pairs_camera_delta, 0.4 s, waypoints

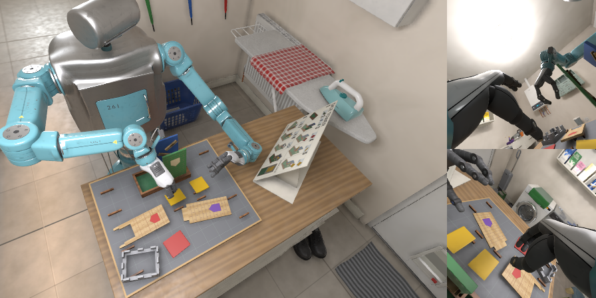R -195 134 871, -6 57 82, 65 64 -40, 24, tips 15 27 124, 21 66 125, 4 66 125. L -41 82 934, -77 60 -20, 2 34 94, 96, tips 15 12 123, 21 -105 124, 4 -106 125. Base. Camera 1814, 12 -60 -79

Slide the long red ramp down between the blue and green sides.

R: position x=+0 y=-1 z=+0 grip=+34 thumb thumb_x=+0 thumb_y=-34 thumb_z=+1 index index_x=-5 index_y=+36 index_z=+0 middle middle_x=+2 middle_y=-22 middle_z=-39 | L: position x=+0 y=+0 z=+0 thumb thumb_x=+0 thumb_y=+0 thumb_z=+0 index index_x=+0 index_y=+0 index_z=+0 middle middle_x=+0 middle_y=+0 middle_z=+0 | base forward=+0 left=+0 turn_left=+0.0
